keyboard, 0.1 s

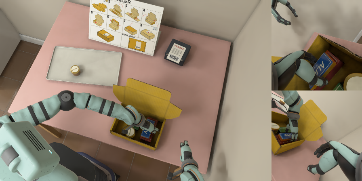R 205 1117 162, 1 99 16, 10 -16 98, 35, tips 13 16 104, 17 63 105, 3 63 105. L 63 1254 299, 5 99 13, -93 0 35, 52, tips 13 -6 105, 18 -72 105, 4 -70 105. Base. Camera 2080, 0 93 38, 100 0 0

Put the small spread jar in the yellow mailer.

L> r6 x2 middle -1 1 0
